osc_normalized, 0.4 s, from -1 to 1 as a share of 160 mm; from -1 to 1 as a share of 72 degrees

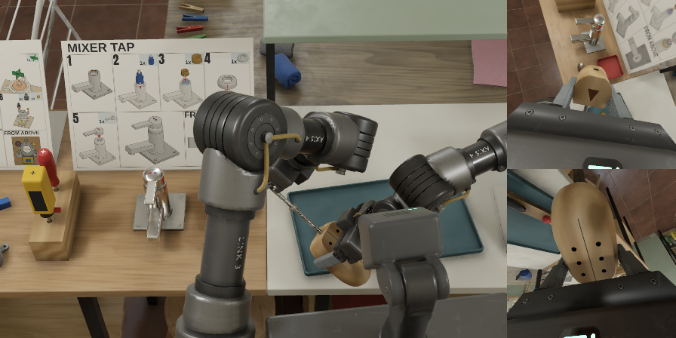R 425 20 139, 33 47 -82, -82 57 -1, 84. L 508 143 259, 33 48 -81, 83 -56 0, 54. Base. Camera -462 226 1409, 65 -5 -76, -10 -99 -3

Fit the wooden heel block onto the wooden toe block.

[0.000, 0.000, 0.000, 0.000, 0.000, 0.000, -0.35, -0.007, -0.010, -0.006, 0.000, 0.000, 0.000, 0.20, 0.000, 0.000, 0.000]
